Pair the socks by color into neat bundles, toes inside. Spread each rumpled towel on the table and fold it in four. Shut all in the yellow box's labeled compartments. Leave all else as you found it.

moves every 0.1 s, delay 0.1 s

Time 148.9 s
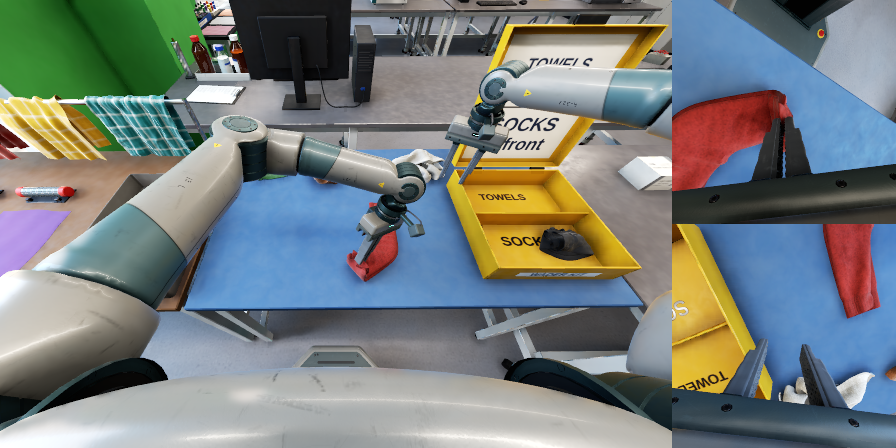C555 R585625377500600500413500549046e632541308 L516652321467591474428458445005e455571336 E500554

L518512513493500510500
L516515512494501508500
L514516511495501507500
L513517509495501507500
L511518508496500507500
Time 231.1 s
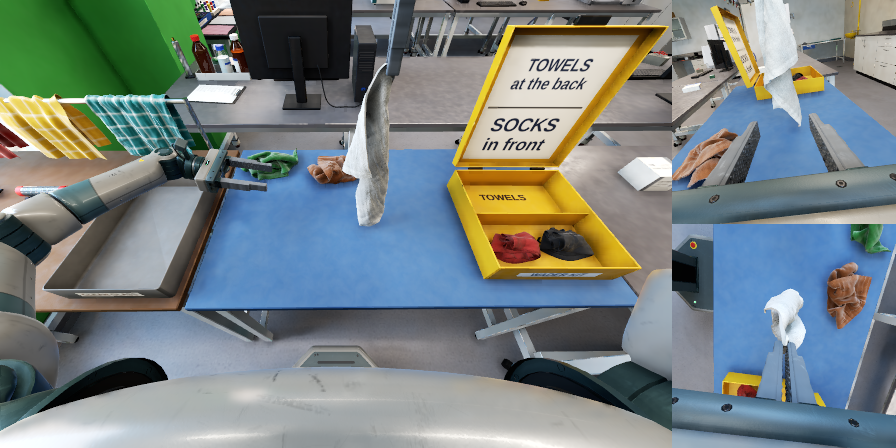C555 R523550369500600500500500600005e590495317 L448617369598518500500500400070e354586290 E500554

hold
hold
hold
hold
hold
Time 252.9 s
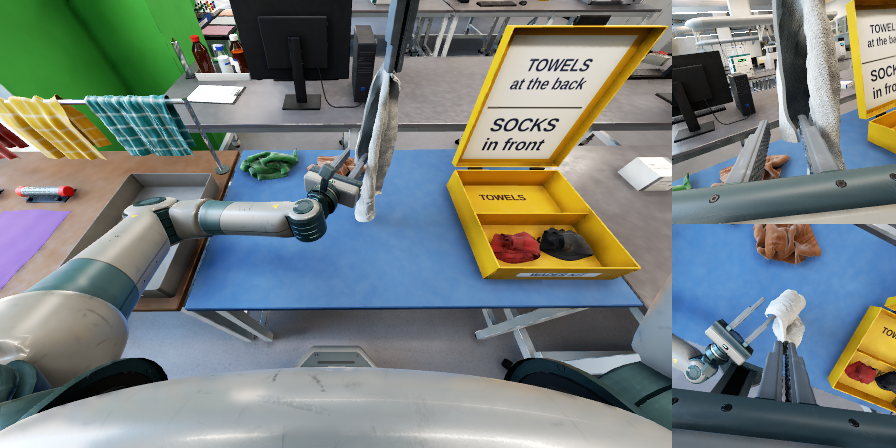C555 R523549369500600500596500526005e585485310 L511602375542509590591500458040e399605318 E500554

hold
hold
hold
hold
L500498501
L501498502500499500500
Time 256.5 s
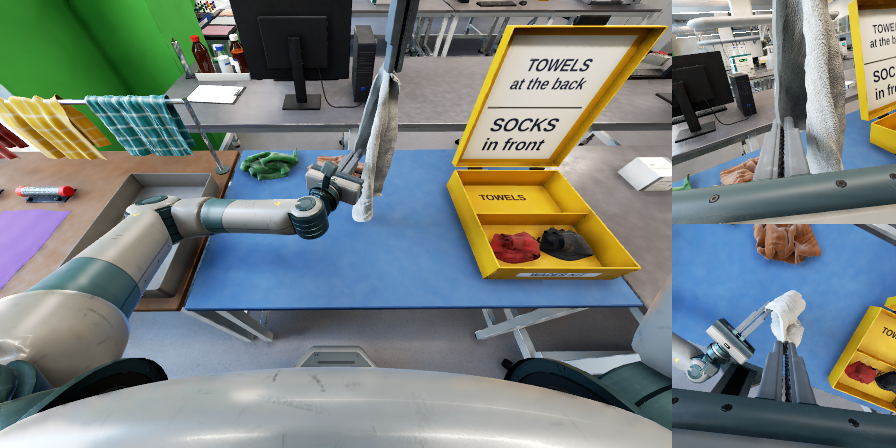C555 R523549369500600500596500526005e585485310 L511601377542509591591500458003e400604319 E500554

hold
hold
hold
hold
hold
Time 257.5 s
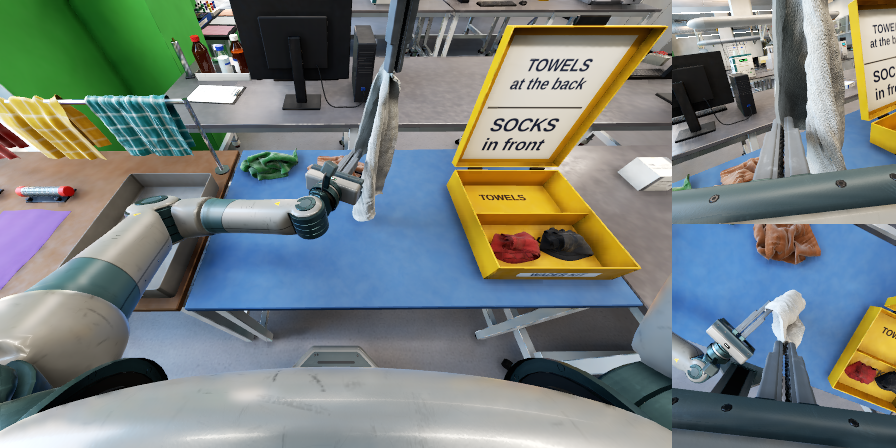C555 R523549369500600500596500526005e585485310 L511601377542509591591500458003e400604319 E500554

hold
hold
hold
hold
hold
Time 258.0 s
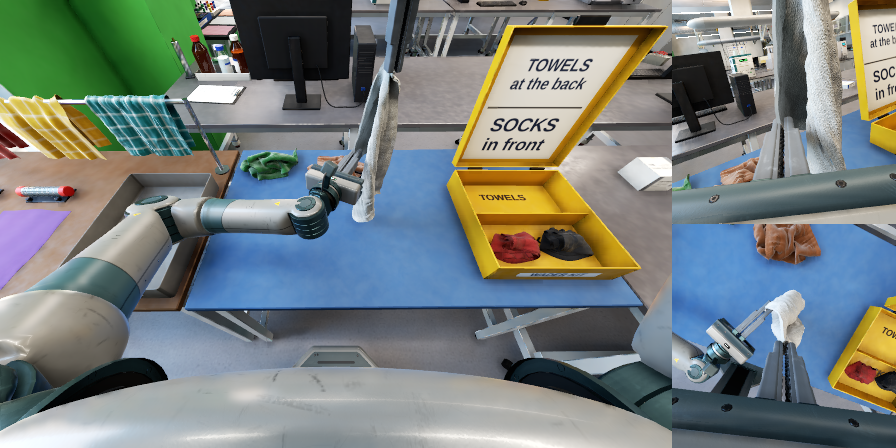C555 R523549369500600500596500526005e585485310 L511601377542509591591500458003e400604319 E500554

hold
hold
hold
hold
hold
hold
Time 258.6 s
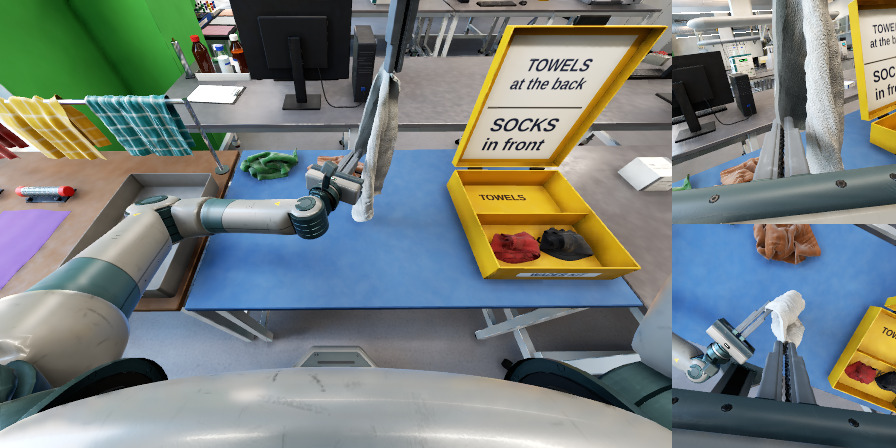C555 R523549369500600500596500526005e585485310 L511601377542509591591500458003e400604319 E500554

hold
hold
hold
hold
hold
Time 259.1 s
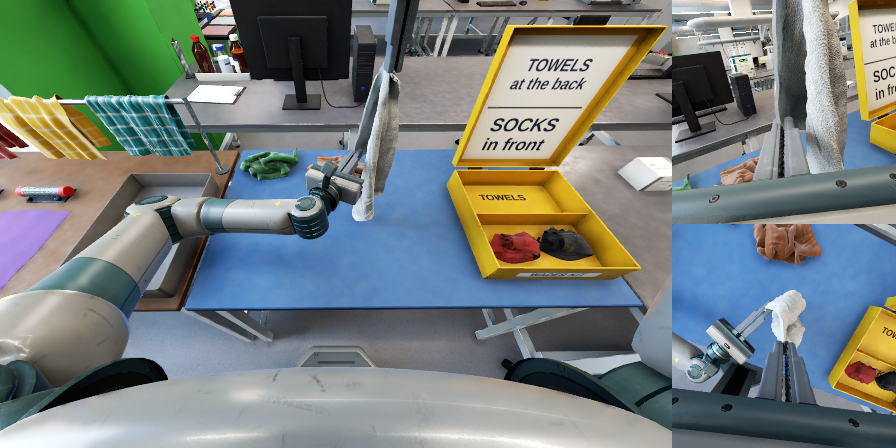C555 R523549369500600500596500526005e585485310 L511601377542509591591500458003e400604319 E500554

hold
hold
hold
Le500489506
Le500476513
Le500464518
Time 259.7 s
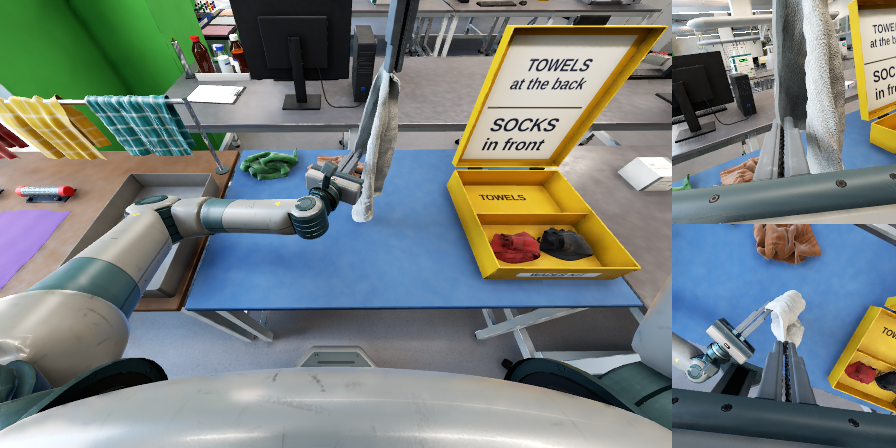C555 R523549369500600500596500526005e585485310 L512601377542508591591500458003e399602320 E500554

Le501457520
Le504454520
L500499499e506452520
R500499498 Le509454518
L500499499e511453517
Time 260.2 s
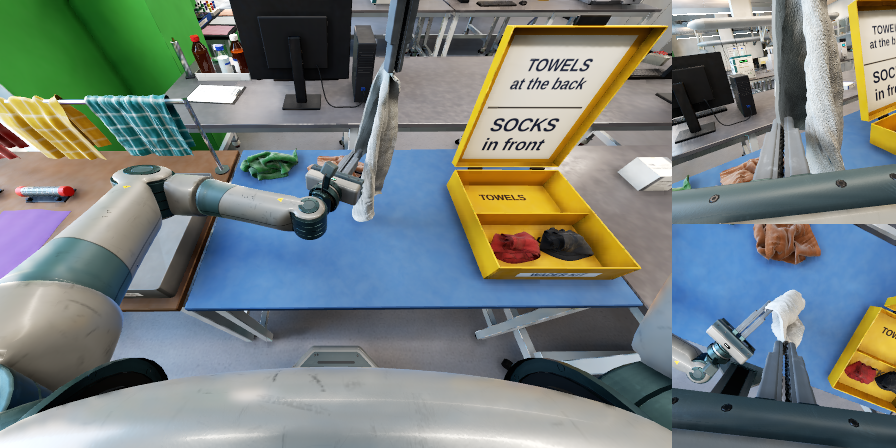C555 R523549369500600500596500526005e585485310 L512601377542508591591500458003e401583328 E500554

Le513452516
Le516451515
Le518453513
Le521454511
Le523453510
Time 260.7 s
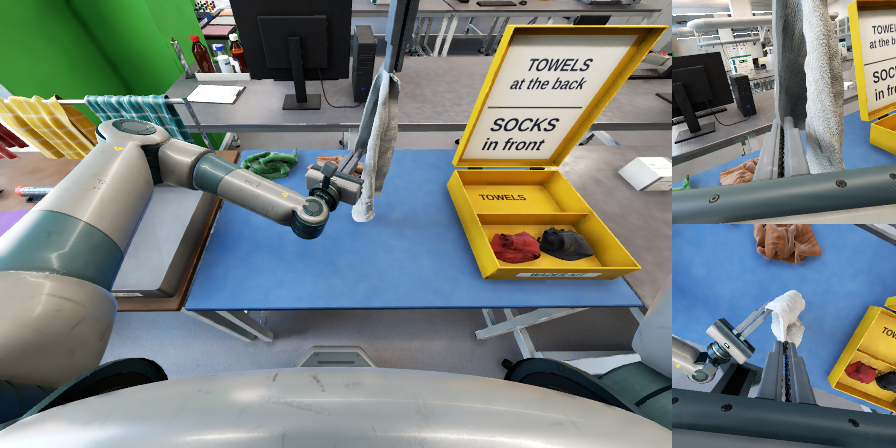C555 R523549369500600500596500526005e585485310 L512601377542508590591500458003e407564334 E500554

Re497502503 Le526453508
L499499499e525457506
R500499499500498500500 L496497499499502502500e510461502
R500499499501495501500 L493496499497504503500
R500499499501493501500 L489495499496506504500
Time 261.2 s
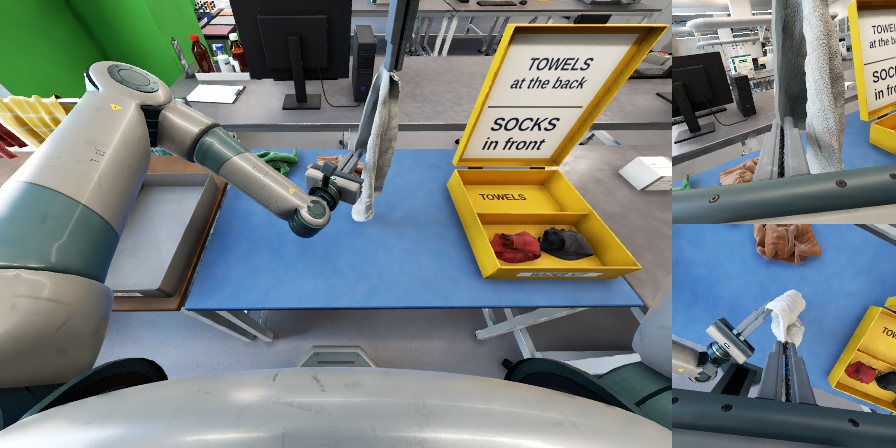C555 R523549369500600500596500528005e585485310 L511600377543509590590501457003e414546336 E500554

R499500499501492502500 L488496498495507504500
R499500499501492502500 L488495498496508504500
R500500499501491502500 L488494498496509504500
R501500499501491502500 L488493498495510505500
R502501499500490502500 L487492497495510505500
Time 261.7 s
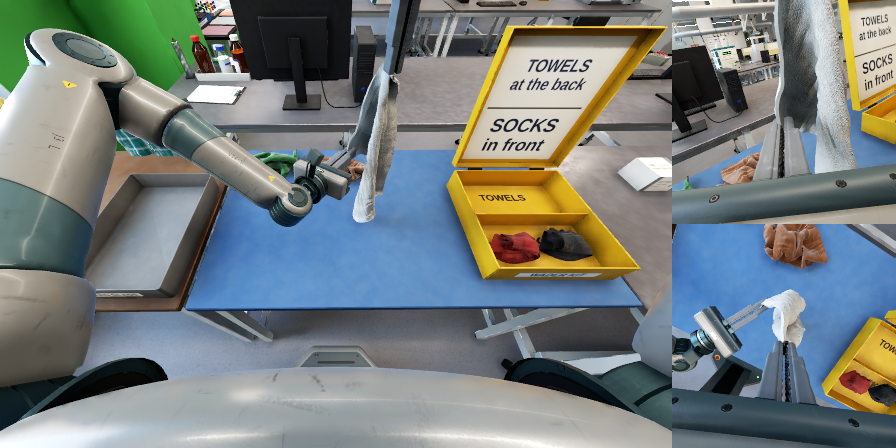C555 R523550369497600501592502539005e588487310 L506599377551517584585503448003e403537332 E500554

R501500499501489502500 L485492497494510505500
R501501499501488502500 L485492497494510505500
R500500499501488502500 L485491497494511506500
R501501499501488502500 L485490497494512507500
R501501499501487502500 L485489497494513507500
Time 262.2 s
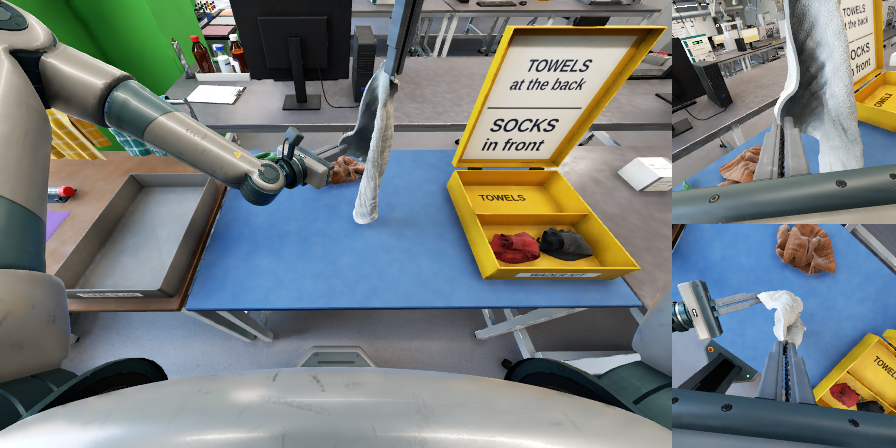C555 R524550369494600501585504553005e591489311 L500596376561528574576504436003e390525324 E500554

R501502500501486503500 L484488497493513507500
R501502500501485503500 L483488497492513507500
R501502500501485503500e504509504 L484487496492514507500
R501502499501484503500 L484486495492515507500
R501502499501484503500 L484485495492515508500
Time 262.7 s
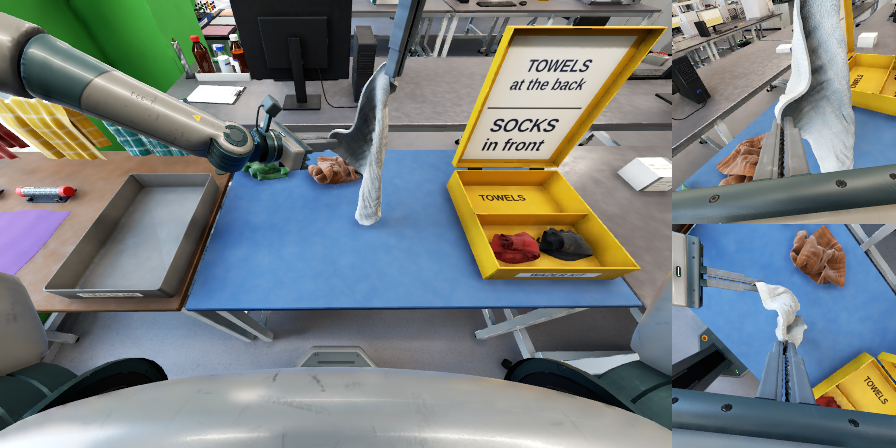C555 R524551370490600501572506569005e594492312 L494592375570541558563503422003e380513313 E500554

R500502499502484503500 L484484495492515509500
R501502499502484503500 L485484495492514510500
R501502499502485504500 L486483495493513511500
R501502500502486504500 L485483496495512513500
R501503500503487504500 L485482496496511515500
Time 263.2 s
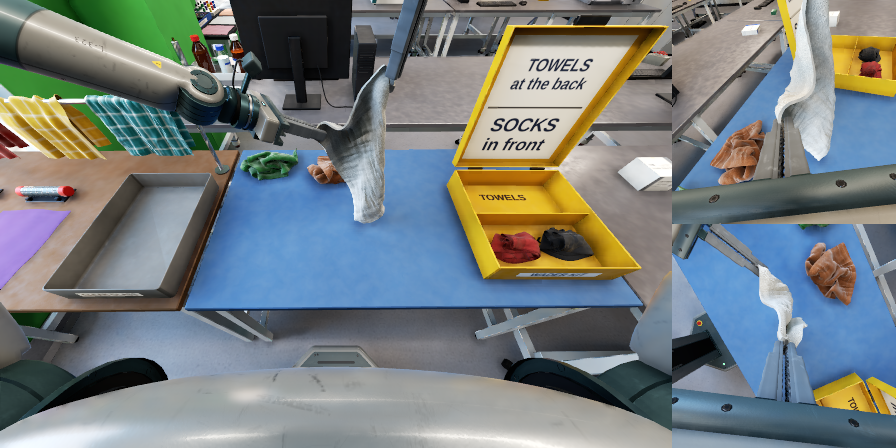C555 R524552370485599500554508584005e598496314 L487585374574556538545501411003e379501304 E500554

R500502500503487504500 L486481497496511516500
R501503500503487504500 L486480497496510515500e520472492
R501503499503487504500 L486480497497510515500e516480495
R501503500503488503500 L486481497497510514500e512487497
R500502499503488503500 L487480497497509514500e510491499
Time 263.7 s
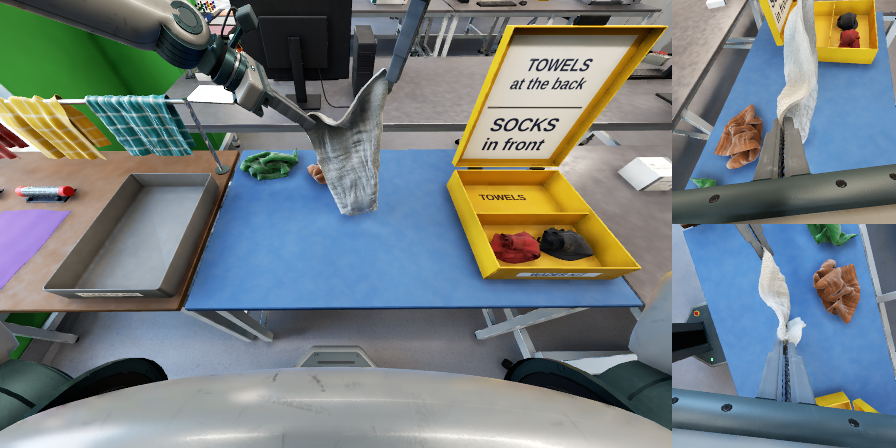C555 R524554371480598501537506593004e602500314 L481577373564573524530504405003e386489300 E500554

R499502500503489503500 L487481496497509513500e509495502
R500502499503489503500 L488481497497508513500e508499504
R500503499503490503500 L490481497497508512500e507501506
R500503499502490503500 L491481498497508512500e507503508
R500502499502491503500 L491482498498508511500e509502509
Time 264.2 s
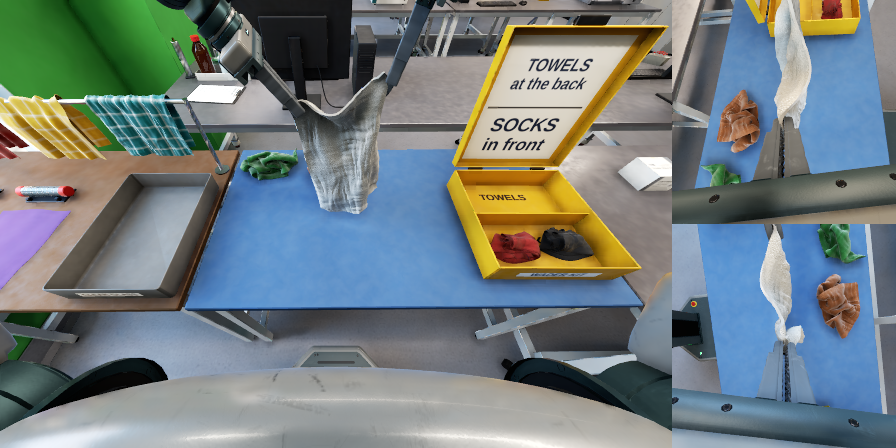C555 R524555371475597502522504598004e605503315 L476570372552584513518504402003e389487300 E500554

R500502499502491503500 L491483498498507510500e510502508
R500502499502492502500 L492484497498507509500e511501508
R500502499502492502500 L494484497498506509500e512501508
R500501499502492502500 L494484497498506509500e513501509
R500502499502492502500 L494485498498506508500e513501509
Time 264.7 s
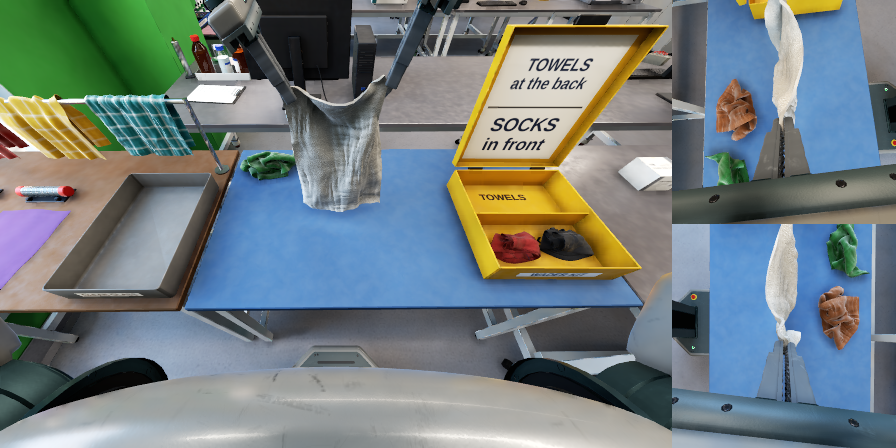C555 R524556371472596501509502600004e607506315 L472563372540591506507503400003e392487302 E500554

R500502499502493502500 L494485498498506508500e512502509
R500501499501494502492 L495486498498505507500e512502509
R499500499501496501500 L497490498e509502508
L498494498499502503500e506502506
hold
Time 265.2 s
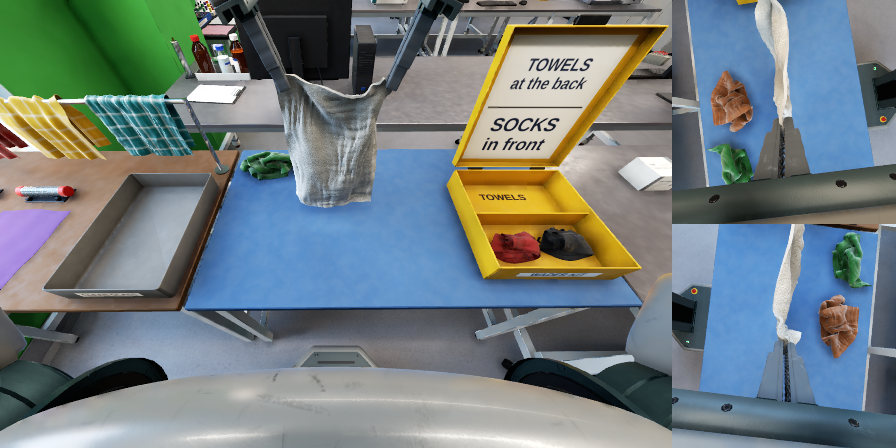C555 R524557371469595500501500600004e608508315 L470558371531595501501500400003e395487304 E500554

hold
hold
hold
hold
hold
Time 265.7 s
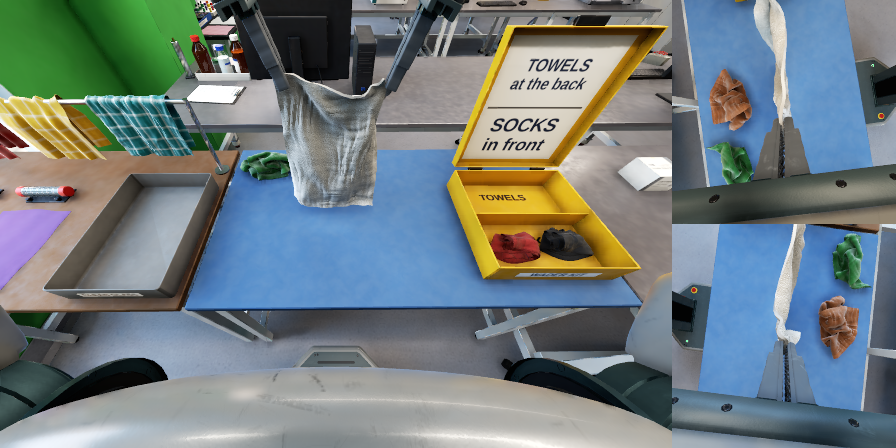C555 R524557371470595500501500600004e608508316 L470558371531595500500500400003e396487304 E500554

hold
hold
hold
hold
hold
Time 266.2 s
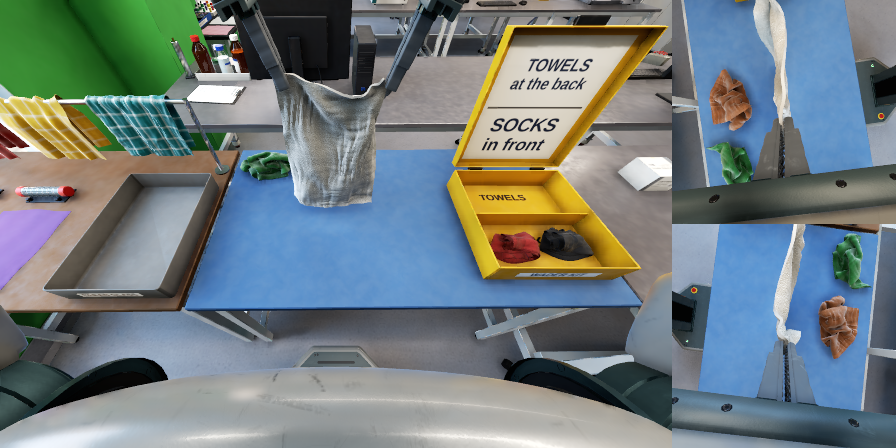C555 R524557371470595500501500600004e608508316 L470558371531595500500500400003e396487304 E500554

hold
hold
hold
hold
hold
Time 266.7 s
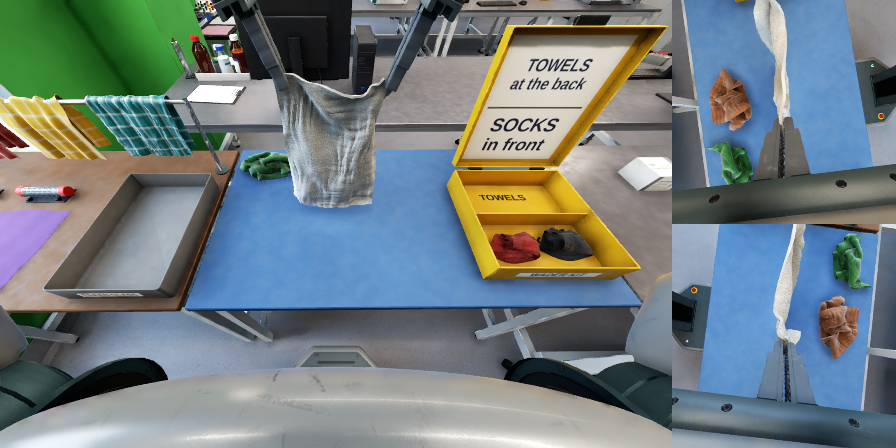C555 R524557371470595500501500600004e608508316 L470558371531595500500500400003e396487304 E500554

hold
hold
hold
hold
hold
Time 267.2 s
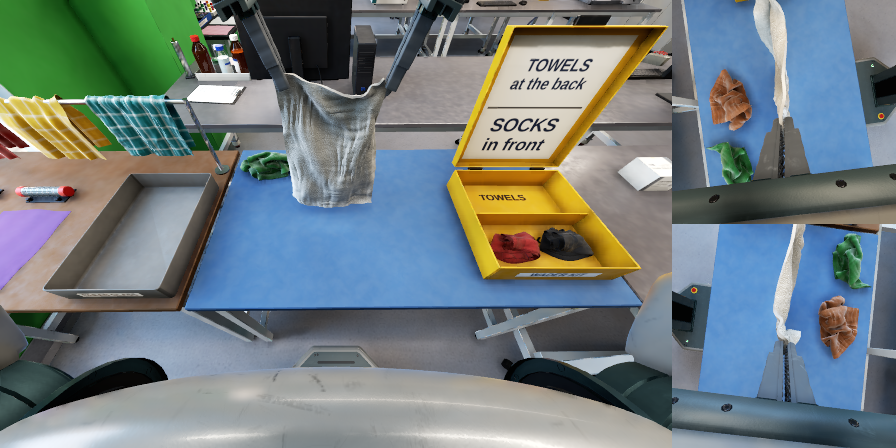C555 R524557371470595500501500600004e608508316 L470558371531595500500500400003e396487304 E500554

hold
hold
hold
hold
hold
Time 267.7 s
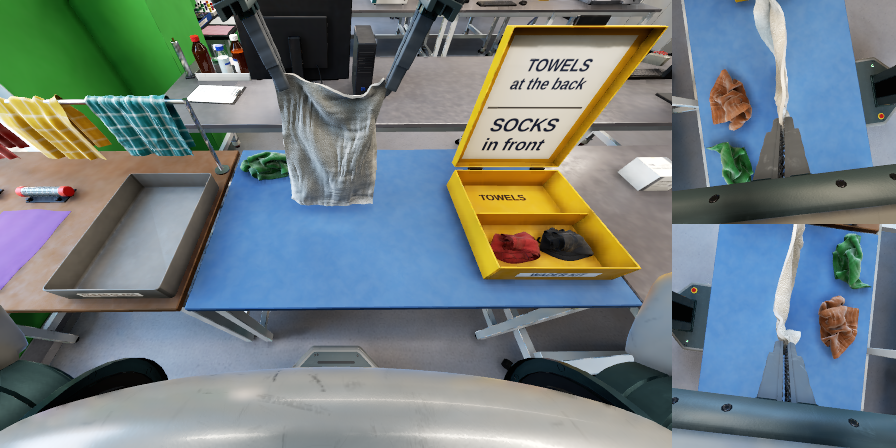C555 R524557371470595500501500600004e608508316 L470558371531595500500500400003e396487304 E500554

hold
hold
hold
hold
hold
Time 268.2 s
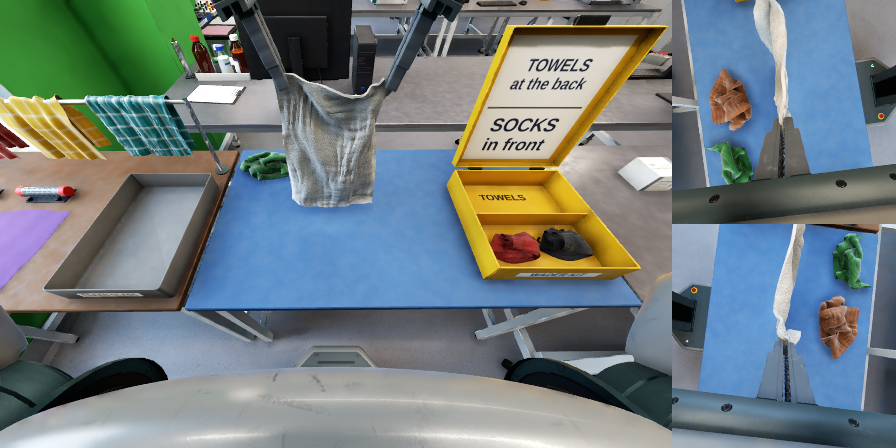C555 R524557371470595500501500600004e608508316 L470558371531595500500500400003e396487304 E500554

hold
hold
hold
hold
hold
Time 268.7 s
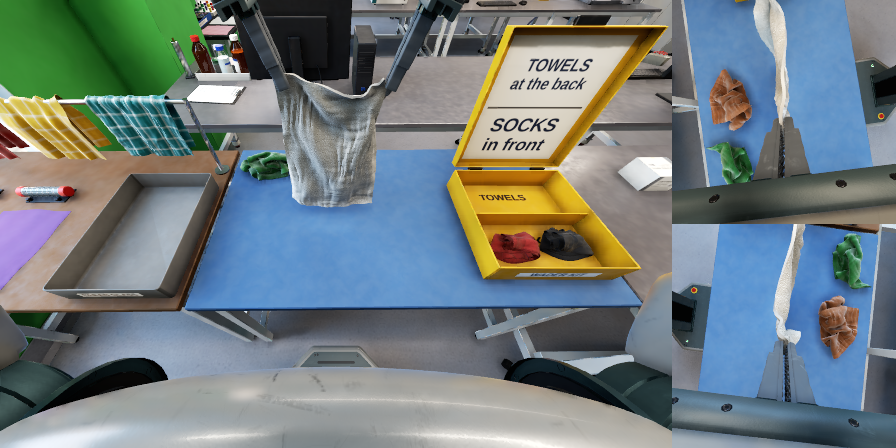C555 R524557371470595500501500600004e608508316 L470558371531595500500500400003e396487304 E500554

hold
R501500504500499500500 L500499504
R501500510 L499500510e505511512
R502501516500499499500 L498500516500500501500e506517517
R502501520 L498501521
R502502523500500498500 L497500524500500502500
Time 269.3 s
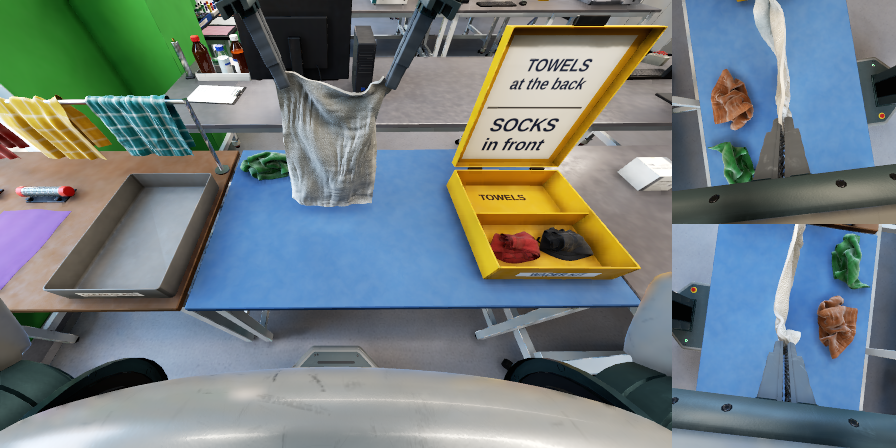C555 R524557375470595500500500600004e605509318 L470557375530595500500500400003e397490308 E500554

R502501526501500498500 L497500526501500502500
R502501528501500498500 L497500527501500502500
R503501529501499498500e473502515 L497500529501500502500
R503502529501499498500 L497501530500500502500
R503502529500499497500 L497501529500500502500
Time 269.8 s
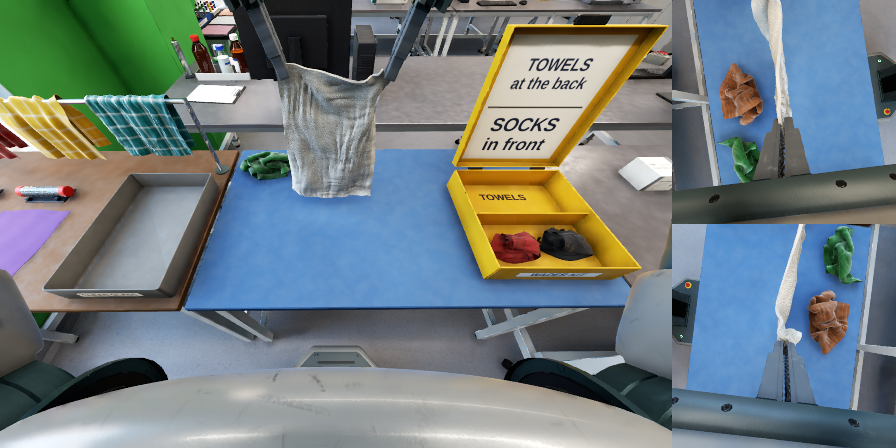C555 R525558387472596500500500600004e596510323 L468558387528596500500500400003e404495315 E500554

R502502526 L497501526500500502500
R502501524501500498500 L497500523501500502500
R502500520501500498500 L497500520501500502500
R502500516 L498499516
R501500510 L499499510
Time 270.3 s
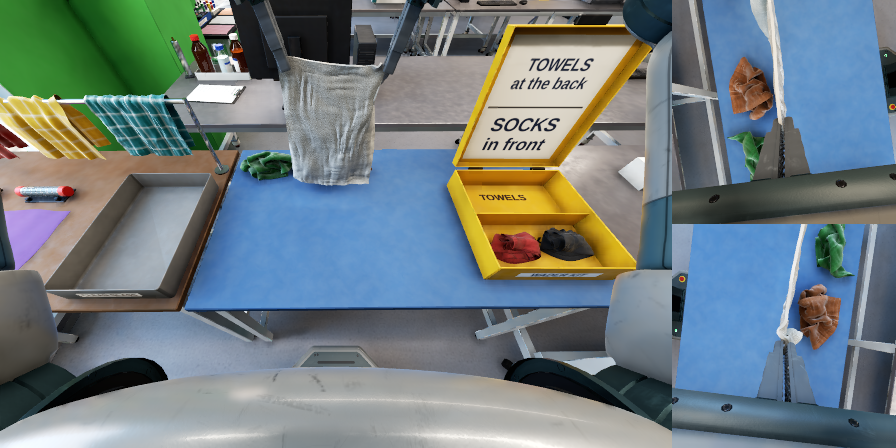C555 R526559398475597500499500600004e587512327 L467559397525597500500500400003e413500321 E500554

hold
hold
hold
hold
hold
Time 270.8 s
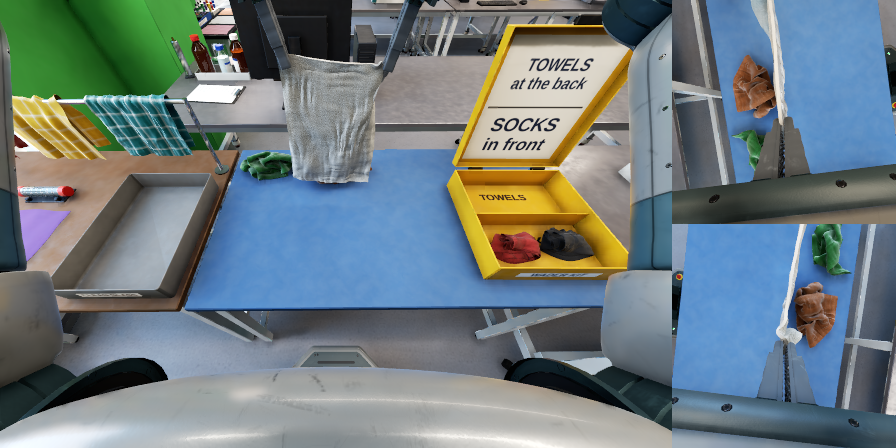C555 R527560400475597500499500600004e585512327 L467559400525597500501500400003e414501322 E500554

hold
L499500498
hold
hold
hold
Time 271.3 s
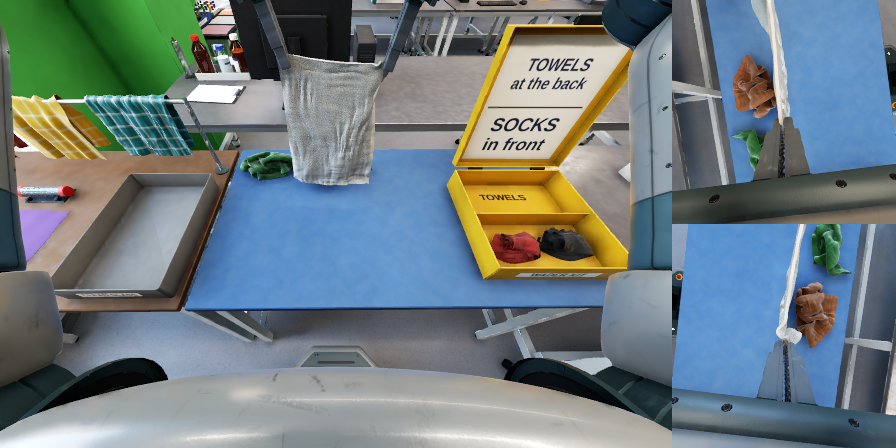C555 R527560400475597500499500600004e585512327 L467559400525597500501500400003e414501322 E500554

hold
hold
hold
hold
hold
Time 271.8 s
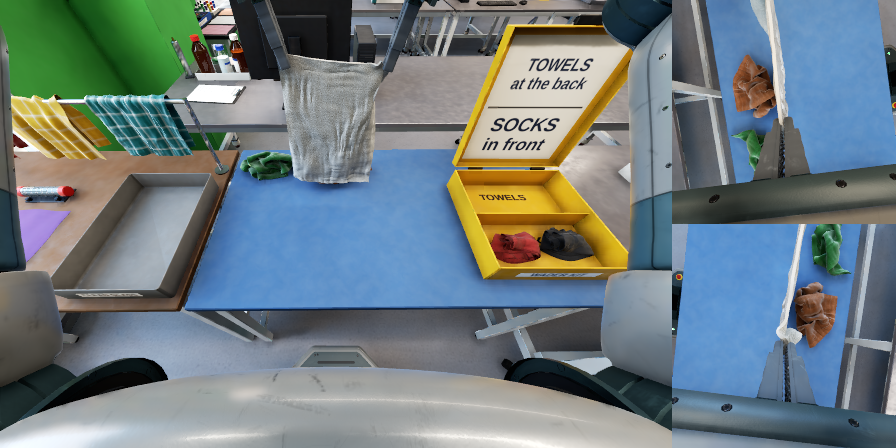C555 R527560400475597500499500600004e585512327 L467559400525597500501500400003e414501322 E500554

hold
hold
L500499498
hold
hold
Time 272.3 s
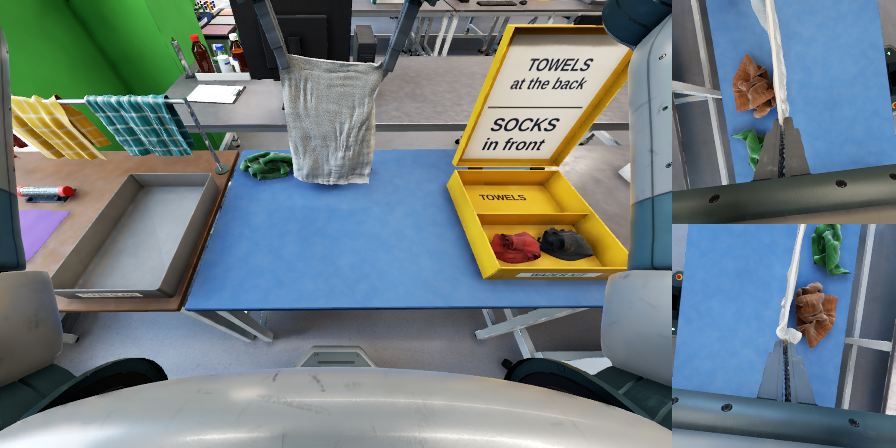C555 R527560400475597500499500600004e585512327 L467559400525597500501500400003e414501322 E500554

hold
hold
hold
hold
hold
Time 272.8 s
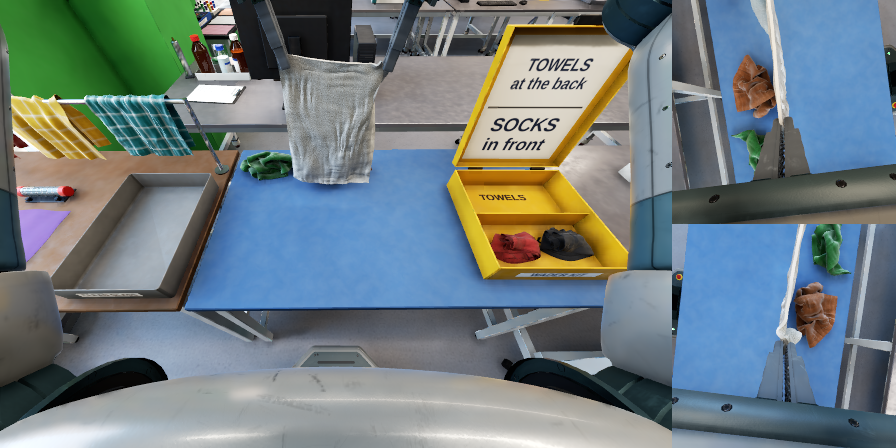C555 R527560400475597500499500600004e585512327 L467559400525597500501500400003e414501322 E500554

hold
R500506501 L500508502
R500514505 L500516505500500501500
R500521506 L500524506
R501523506 L500525505500501501500
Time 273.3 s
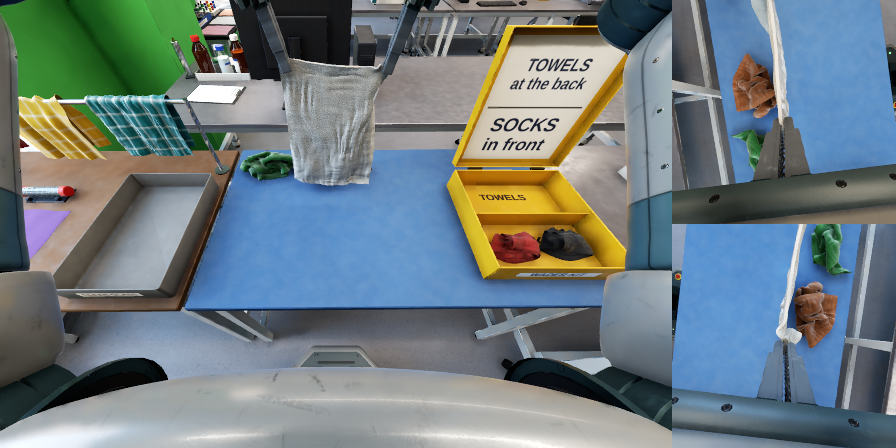C555 R526563402475597500499500600004e585514329 L467563401524597500501500400003e415503323 E500554

R501523502 L500524502e504511507
R501522498501500499500 L500523498
R500521492 L500521492
R500521486 L500521486
R500521479 L499521479
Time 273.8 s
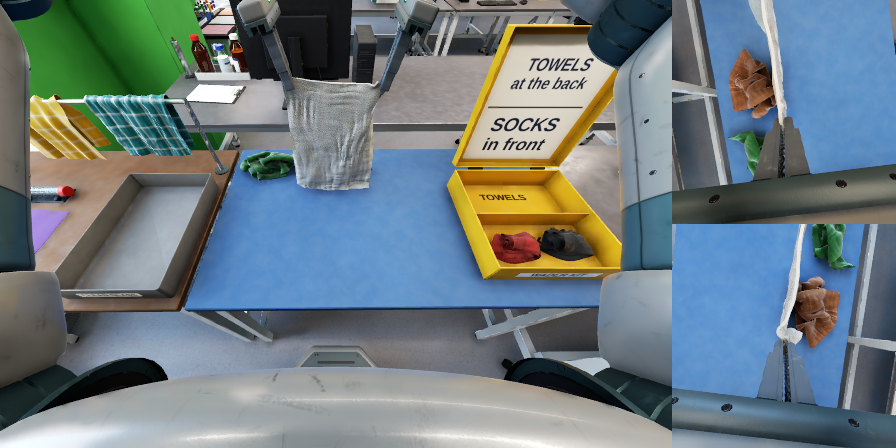C555 R527573401476597500500500600004e589518329 L467573401524597500500500400003e412505324 E500554

R500522473 L499522474
R500523468e525505492 L499522469
R500523466 L500524466e477503494
R500525467 L500525466e476509496
R500527468 L500527468e478511497
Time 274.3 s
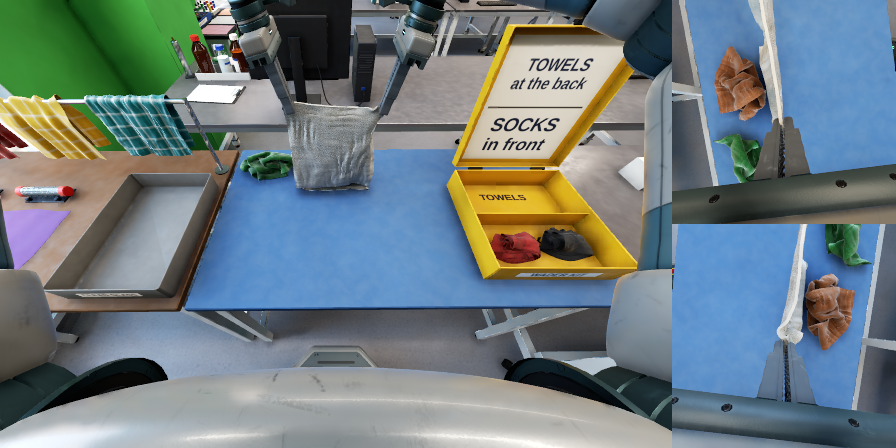C555 R527583389476597501500499600004e600520325 L467583389524597501500501400003e401504320 E500554

R499530469 L500529469499500500500
R499531469 L500531469
R500532468 L499532468
R500533467 L499533467e484513499
R500535466 L499534466e482518500
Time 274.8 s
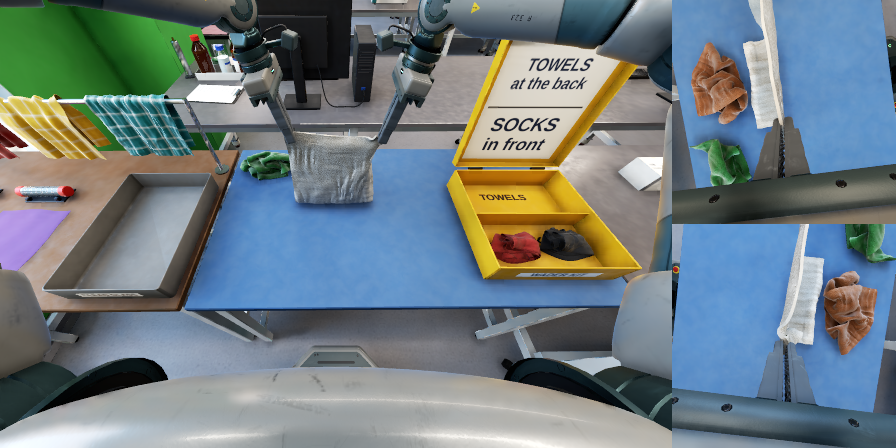C555 R527597376476597501500499600004e609524322 L467597376524597500500500400003e393507317 E500554

R500536466 L499536466e483519501
R500537466 L500538466
R500537465 L500538465e488518502
R500538465 L500538464e487522503
R500538464 L500538464e486524503
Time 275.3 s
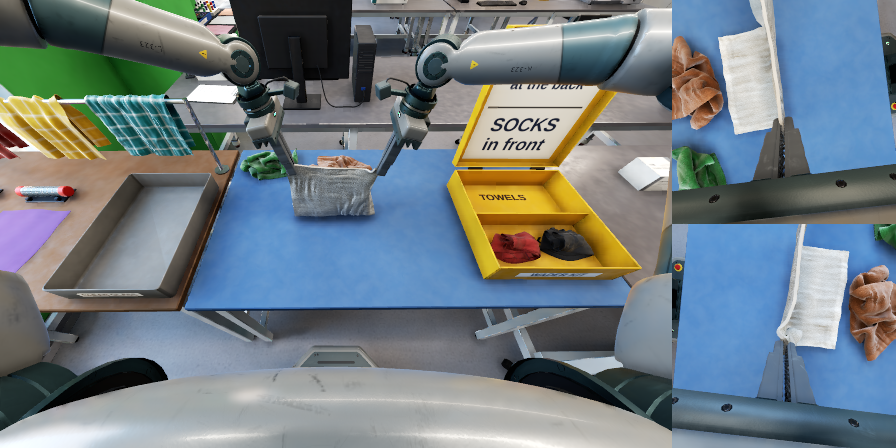C555 R527613363476597500500499600004e615530320 L467613362524597500500500400003e387513317 E500554

R499538465 L500537465e486528504
R499538464 L499538464e488528504
R499537464 L500537465e488529504
R500536464 L499536464e489532504
R500534465 L500535465e491530504
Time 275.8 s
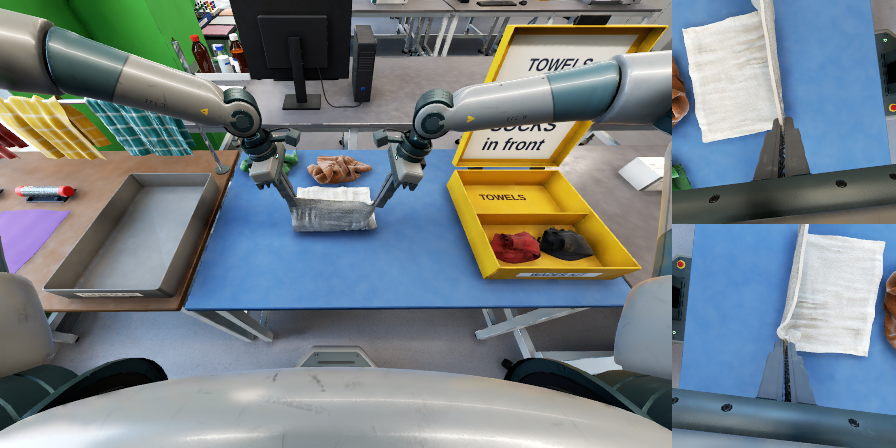C555 R527629348476597500500499600004e618536319 L467629348524597500500500400003e381524318 E500554

R500534465 L500534465e494527504
R500532466 L500532466e492531503
R500531466 L500531466e492534503
R500529467 L500530467
R500529468e500520502 L499529468
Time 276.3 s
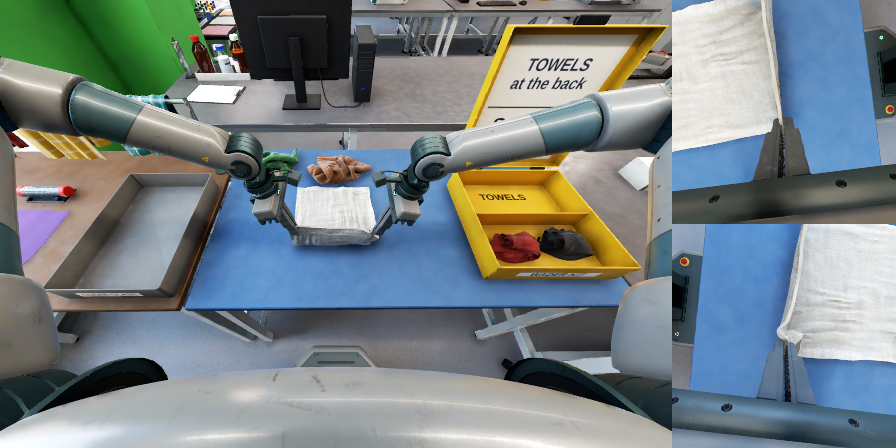C555 R527643334476597500500500600004e620544320 L467643334524597500500500400003e378537320 E500554

R500528469e500520502 L499527469
R500526470e500519502 L499526470
R499523471 L500523471
R499521472 L500522471
R500519472 L500519472e498527500
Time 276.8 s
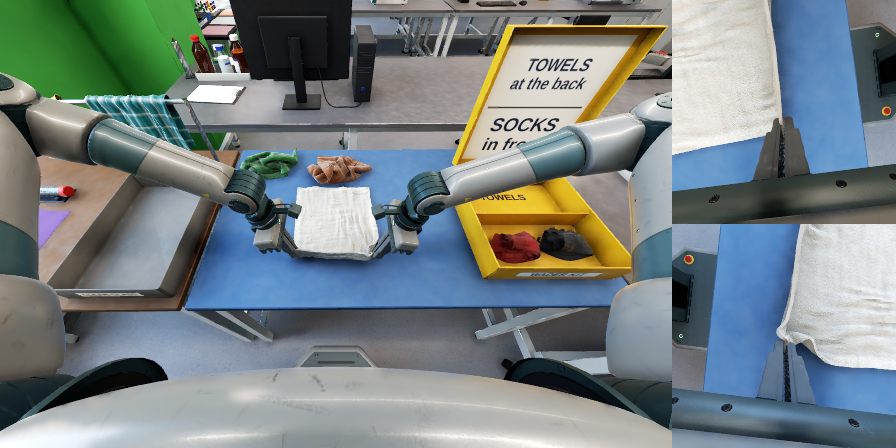C555 R527654323476597500500500600004e620552320 L467654322524597500500500400003e377547320 E500554

R500517473e501514501 L500517473e493533497
R500515474e499518500 L500515474
R499514474e500518500 L500514474
R500513474e499520499 L499513475
R500512475 L500512475
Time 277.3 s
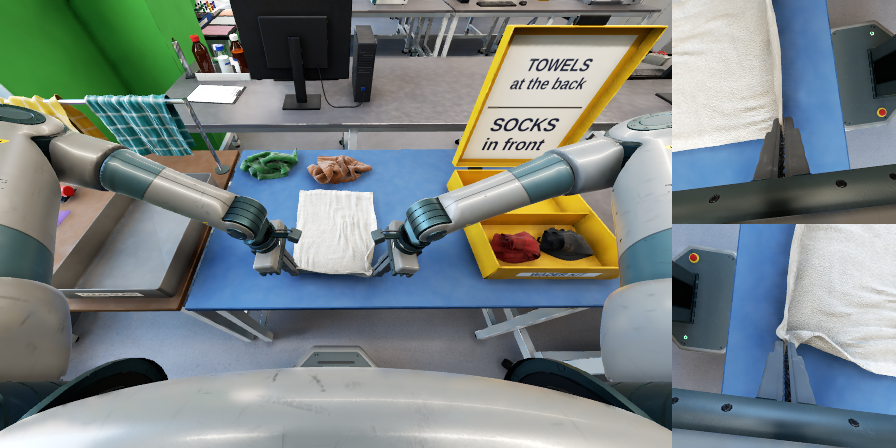C555 R527661312476597500500500600004e620561320 L467661312524597500500500400003e375558319 E500554

R500511475 L500511475
R500509477 L500509476
R500506483 L500506483
R500503490
hold
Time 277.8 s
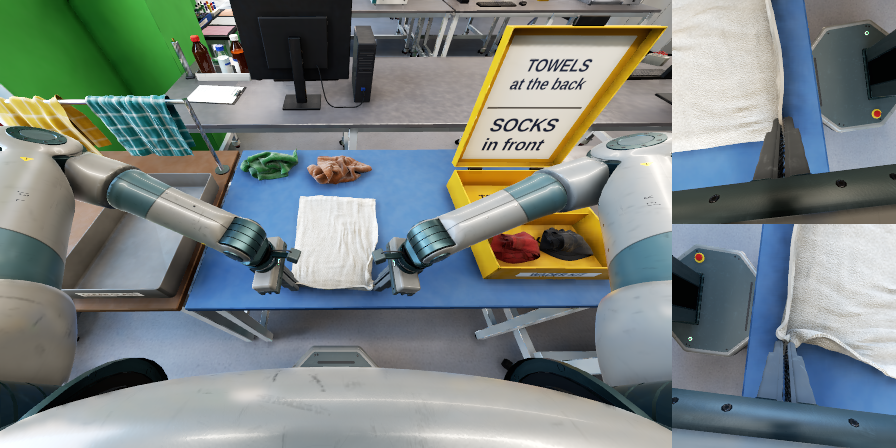C555 R527664304476597501500499600004e620567320 L467664304524597500500500400003e375565319 E500554

R500501498499500500500 L500500498
hold
hold
hold
R500499499
hold
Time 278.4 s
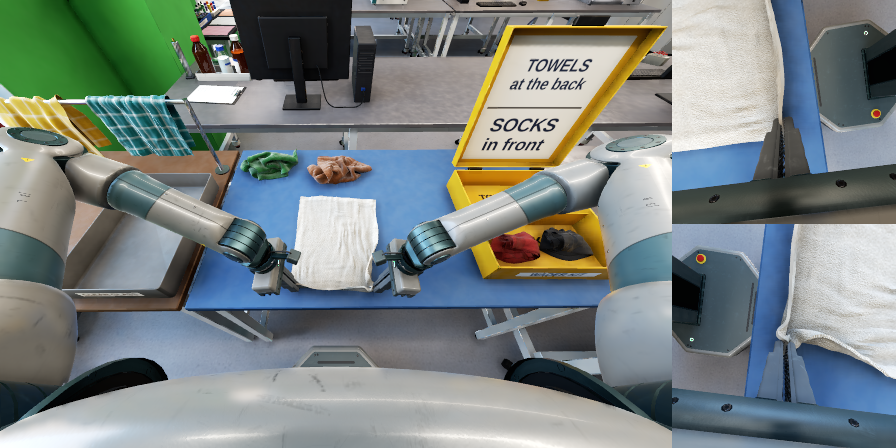C555 R527664304476597500500500600004e620567319 L467664304524597500500500400003e375565319 E500554

hold
hold
R500500499500500500520 L500500499500500500521
hold
hold
hold
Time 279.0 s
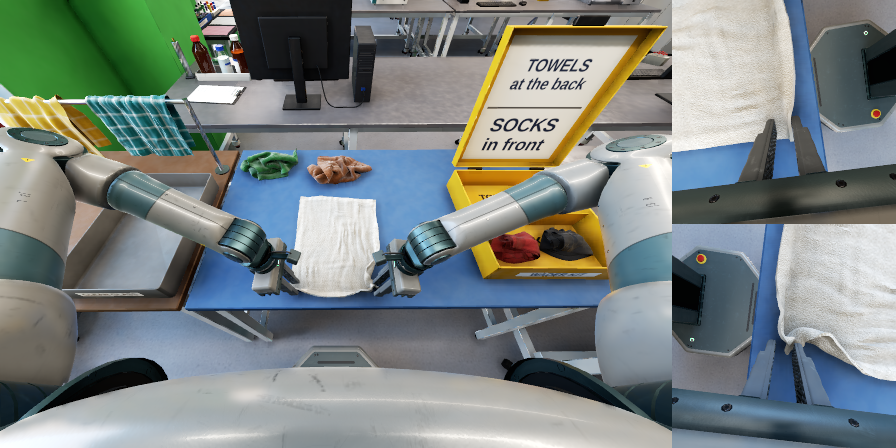C555 R527664304475597500500500600024e620567319 L467665304524597500500500400024e375565319 E500554

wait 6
R500500500
hold
hold
hold
R505499493 L497497493
